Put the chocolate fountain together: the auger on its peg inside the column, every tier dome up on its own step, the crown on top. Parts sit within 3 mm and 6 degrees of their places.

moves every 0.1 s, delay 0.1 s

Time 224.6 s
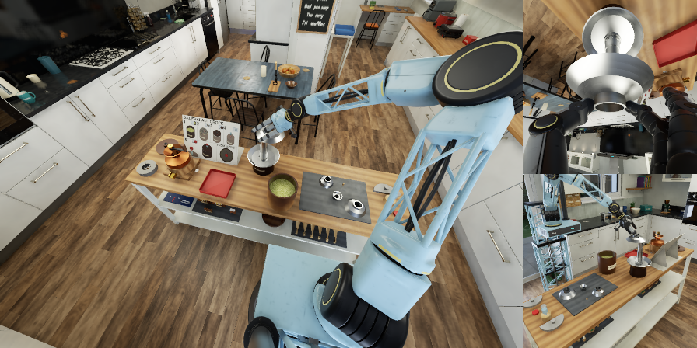C554 R514655443458577548422497437050t500462676i530597676m500535678r470603674e601539328

R482502515
R493500506
hold
R501500500
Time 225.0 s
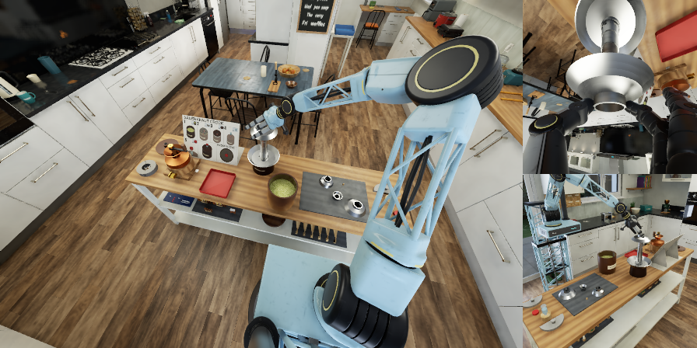C554 R507656449458577549422497437050t500462676i530597676m500535678r470603674e593542335

hold
hold
R500504500
R500510500
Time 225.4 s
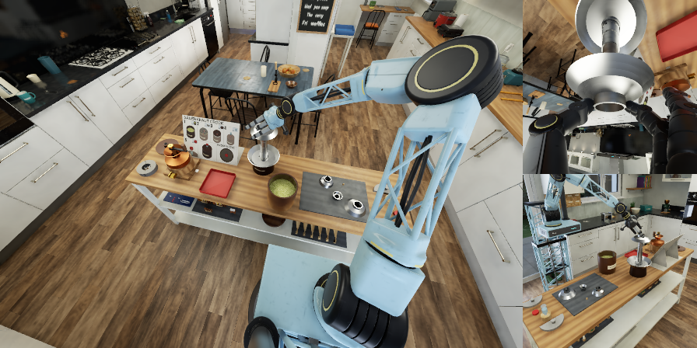C554 R507656449458577549422498437050t500462676i530597676m500535678r470603674e593542335

R500521500
R500530500
R500536499
R500538500
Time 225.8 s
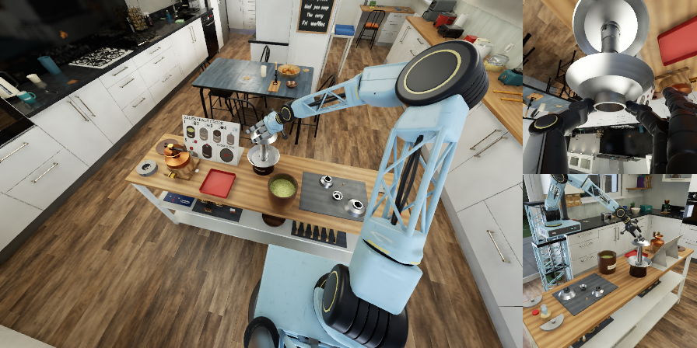C554 R507666449458577549422498437050t500462676i530597676m500535678r470603674e591545338

R500539500
R501539500
R501536499
R500531499
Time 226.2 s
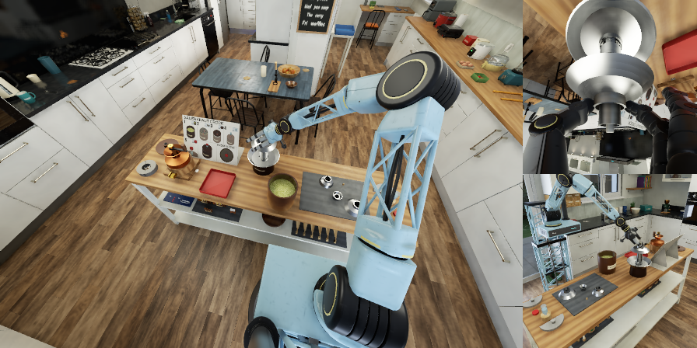C554 R507682449458577549422497437050t500462676i530597676m500535678r470603674e587551344

R500522499
R500515500
R501509500
R500507500
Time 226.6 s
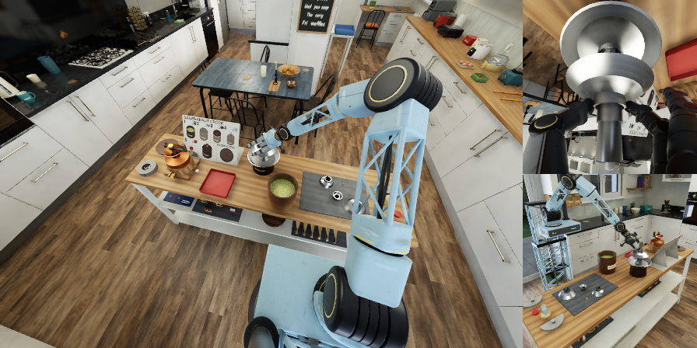C554 R507691449458577549422498437050t500462676i530597676m500535678r470603674e583555348

R500504499
hold
hold
hold
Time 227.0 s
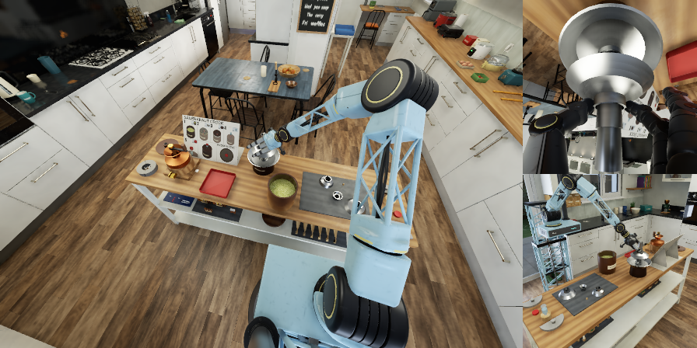C554 R507692449458576549422498437050t500462676i530597676m500535678r470603674e582556349

R500500500
R500505500
R500513500
R500520500
R500522500
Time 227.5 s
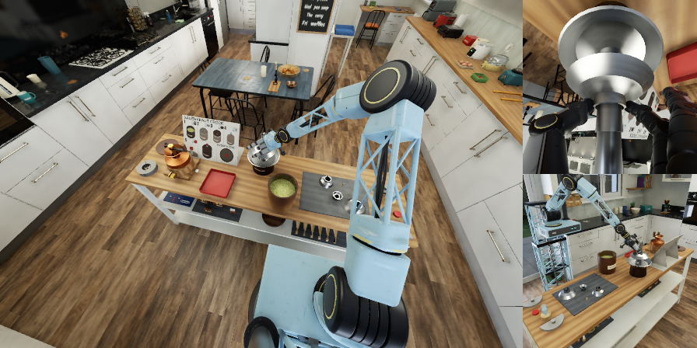C554 R507694449458577549422498437050t500462676i530597676m500535678r470603674e581557350

R500518500
R500512499
R501506500
hold
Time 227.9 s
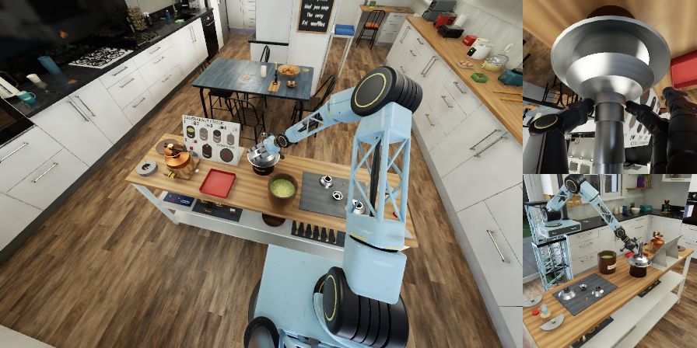C554 R507702449458577549422498437050t500462676i530597676m500535678r470603674e579561353

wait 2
R500500499t500510498m500484496r500503498
R500501499t500501500m500499500r500501500
Rt500499500m500501500
R500500500
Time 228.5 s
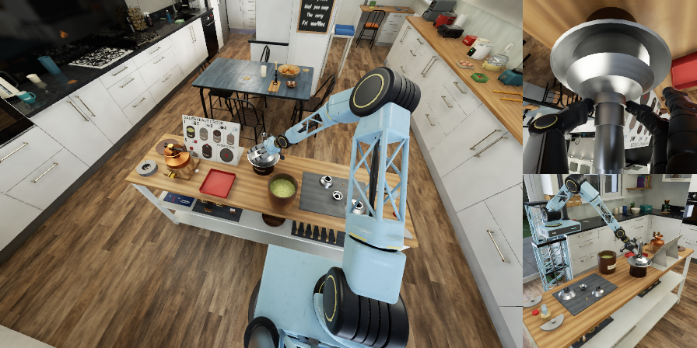C554 R507703449458577549422498437052t500461676i530597676m500536678r470602674e578561354

Rt500499500m500500499
Rt500499500i500502499m500501500
Rt500495500i500505497m500504500r500503498
R501500499t500490499i500516491m500509500r500512492
R504497494t500490500i500520488m500509500r500516488
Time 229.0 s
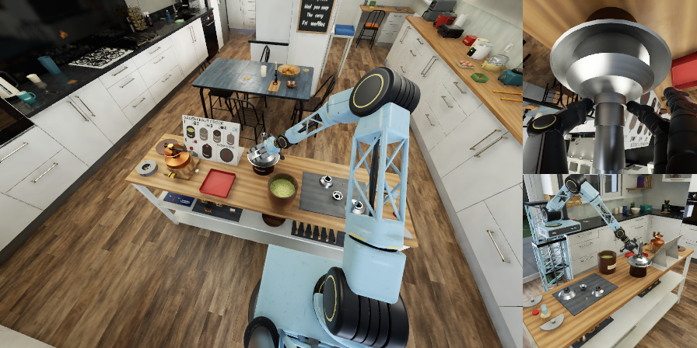C554 R507703449458577549422498437059t500458676i530600674m500540678r470604672e578561354

R510494488t500494500i500519487m500506500r500516488
R519488477
R528484467i500508493r500507494
R537482463498500499500
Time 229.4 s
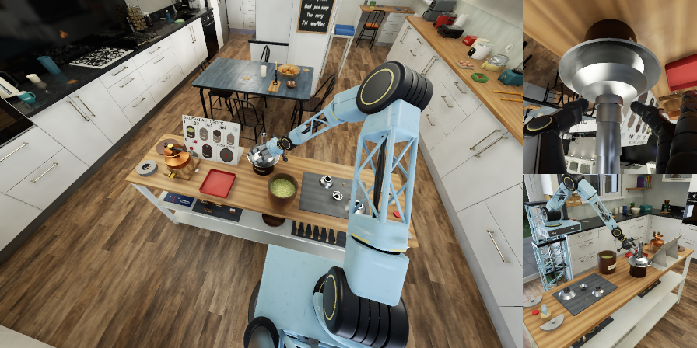C554 R512700442458576549422498438073t500451676i530620661m500547678r470622660e581557350

R542482464496501498500i500504497
R546483468494502497500
R547485470494502497500r500501499
R549486472493501496500
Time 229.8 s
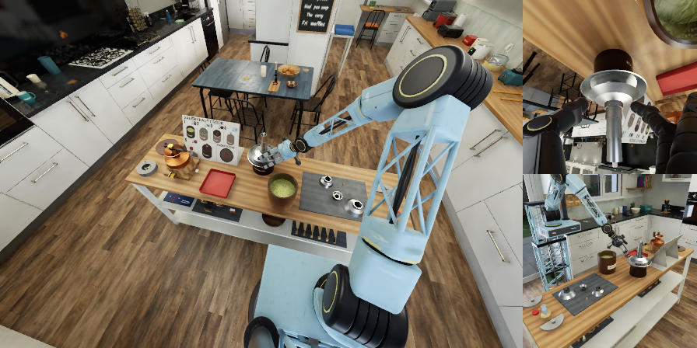C554 R529693428462580546421497439073t500451676i530624658m500547678r470624658e592546339

R551487474493501496500i500502498
R552489475492502496500e547497467
R552493474492502496500e540498469
R551500474492502496500e536500472
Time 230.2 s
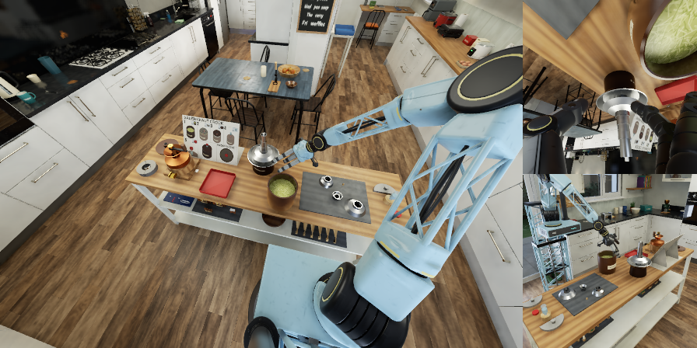C554 R549688417468586539419496441073t500451676i530623659m500547678r470625657e611543325

R552506475492502496500e532503477
R551513475492503496500e526505482
R549517476492503495500e521506486
R547520476492502495500e517506490
